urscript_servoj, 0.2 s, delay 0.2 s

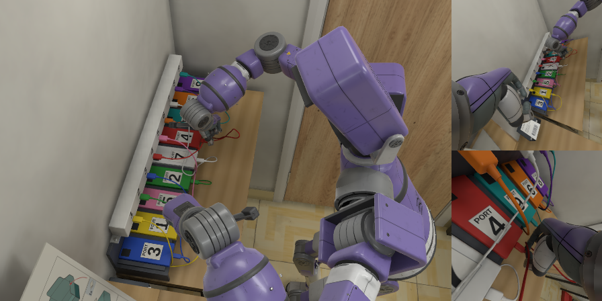R joints 98 42 -101 91 75 -100 136, 450 -247 911, -24 19 -95, 1 -98 -20, 0, tips 12 38 107, 20 51 108, 7 44 65, -10 42 57. L joints 139 74 -85 115 113 -80 2, 390 233 1265, 0 0 -100, -71 70 0, 5, tips 17 -32 106, 18 -62 108, 6 -43 74, -10 -41 66. Torso joints 490. Base. Camera 256 595 2078, 10 -57 -82, -98 -17 0
servoj([1.7092, 0.7270, -1.7662, 1.5880, 1.3014, -1.7407, 2.3673]) # right
rq_move(255) # right
set_thumb([0.012, 0.038, 0.107]) # right
set_index([0.020, 0.051, 0.108]) # right
set_middle([0.007, 0.044, 0.065]) # right
set_ring([-0.010, 0.042, 0.057]) # right
servoj([2.4204, 1.2957, -1.4914, 2.0134, 1.9658, -1.3884, 0.0414]) # left
rq_move(242) # left
set_thumb([0.017, -0.032, 0.106]) # left
set_index([0.018, -0.062, 0.108]) # left
set_middle([0.006, -0.043, 0.074]) # left
set_ring([-0.010, -0.041, 0.066]) # left
set_torso([0.490])
set_base([0.000, 0.000, 0.0000])

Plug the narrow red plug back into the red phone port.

servoj([1.7098, 0.7186, -1.7642, 1.5728, 1.2988, -1.7387, 2.3596]) # right
rq_move(237) # right
set_thumb([0.018, 0.032, 0.107]) # right
set_index([0.017, 0.063, 0.107]) # right
set_middle([0.006, 0.043, 0.074]) # right
set_ring([-0.010, 0.040, 0.065]) # right
set_thumb([0.018, -0.032, 0.107]) # left
set_index([0.017, -0.061, 0.107]) # left
set_base([0.000, 0.000, 0.0004])
